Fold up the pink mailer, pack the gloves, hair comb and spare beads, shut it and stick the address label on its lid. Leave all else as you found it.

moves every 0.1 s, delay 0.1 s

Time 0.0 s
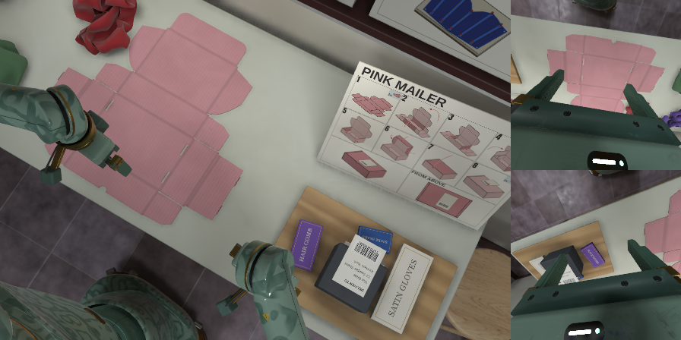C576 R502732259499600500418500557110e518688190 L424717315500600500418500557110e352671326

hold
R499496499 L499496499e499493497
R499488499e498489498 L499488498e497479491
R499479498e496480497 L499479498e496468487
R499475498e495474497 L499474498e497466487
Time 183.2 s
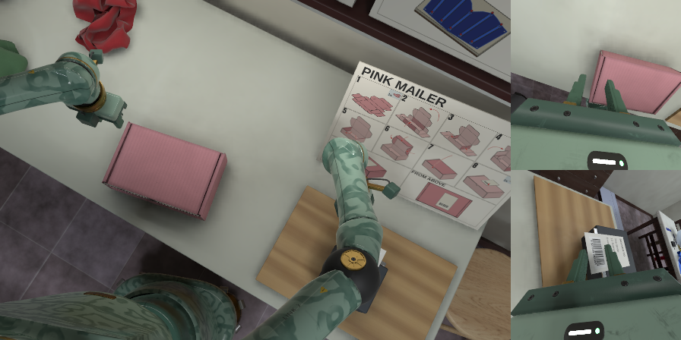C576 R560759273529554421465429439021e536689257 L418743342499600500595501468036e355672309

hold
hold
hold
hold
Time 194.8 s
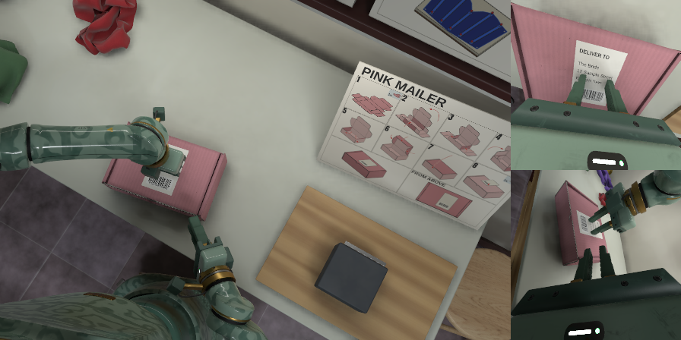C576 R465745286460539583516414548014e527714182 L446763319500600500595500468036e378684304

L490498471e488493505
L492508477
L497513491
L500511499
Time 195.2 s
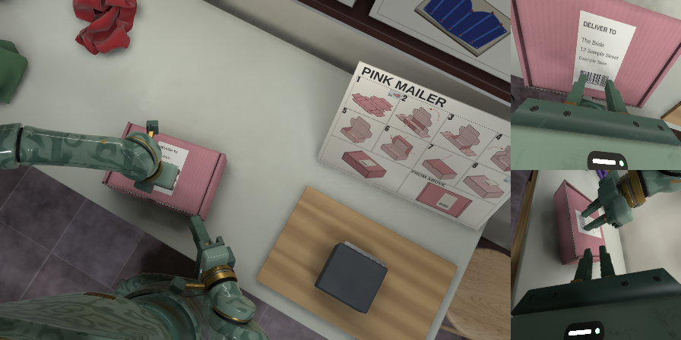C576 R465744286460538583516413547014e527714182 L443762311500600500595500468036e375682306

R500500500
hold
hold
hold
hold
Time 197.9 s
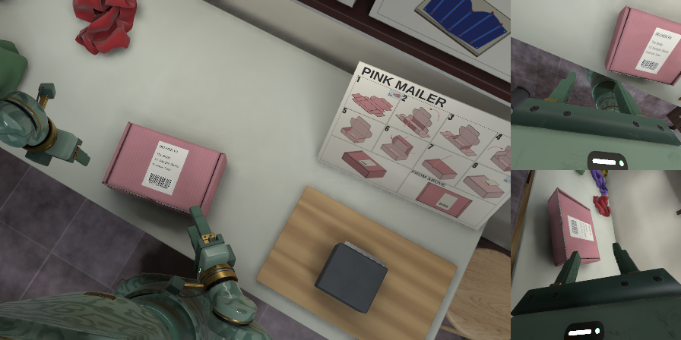C576 R466735287460538584516413547060e530712183 L401732319500600500595500468070e331661305

L499500500e500497500
hold
hold
hold
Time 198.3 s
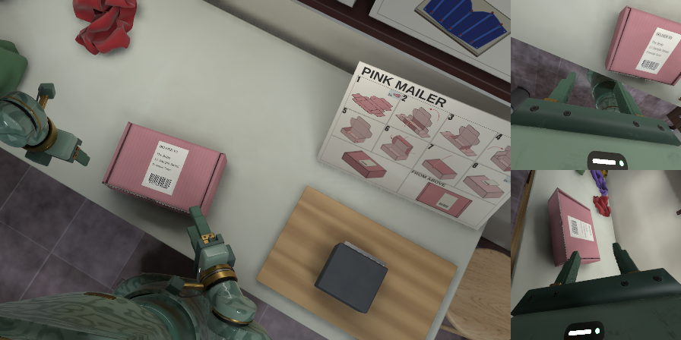C576 R466735287460538584516413547060e530712183 L401732319500600500595500468070e331661305

hold
hold
hold
hold
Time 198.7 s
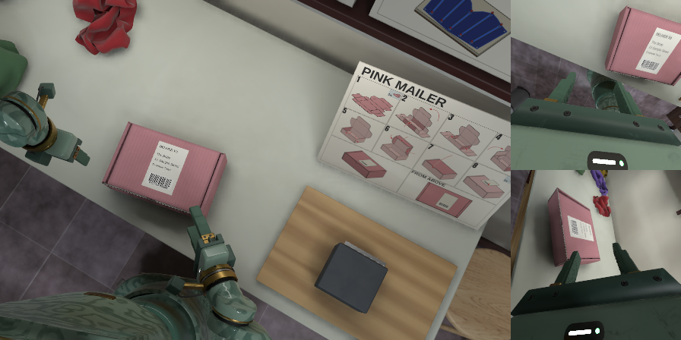C576 R466735287460538584516413547060e530712183 L401732319500600500595500468070e331661305

hold
hold
hold
hold
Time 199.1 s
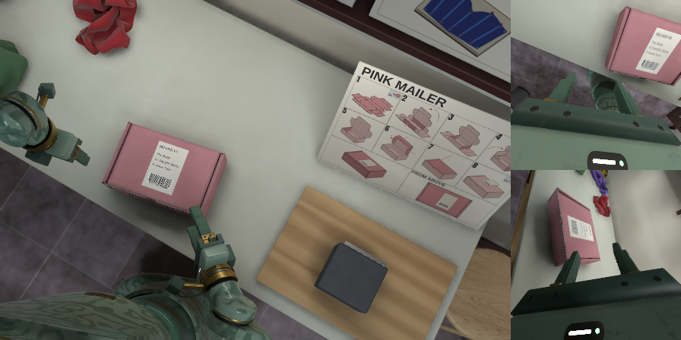C576 R466735287460538584516413547060e530712183 L401732319500600500595500468070e331661305

done
